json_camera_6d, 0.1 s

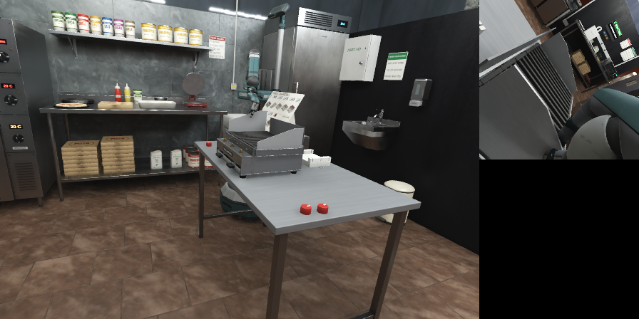R 66 -261 1521, -30 95 7, 29 17 -94, 0, tips 15 39 124, 17 51 125, 7 45 63. Base. Camera 1205, 6 -96 -29
{"arm": {"position": [0.066, -0.261, 1.521], "rotation": [0.906, 0.264, 0.330, 0.294, 0.168, -0.941], "gripper": 0.000, "thumb": [0.015, 0.039, 0.124], "index": [0.017, 0.051, 0.125], "middle": [0.007, 0.045, 0.063]}, "base": [0.000, 0.000, 0.000]}

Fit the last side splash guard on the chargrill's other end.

{"arm": {"position": [0.069, -0.259, 1.518], "rotation": [0.907, 0.264, 0.330, 0.293, 0.168, -0.941], "gripper": 0.000, "thumb": [0.020, 0.060, 0.115], "index": [0.021, 0.033, 0.117], "middle": [0.007, 0.045, 0.063]}, "base": [0.000, 0.000, 0.000]}
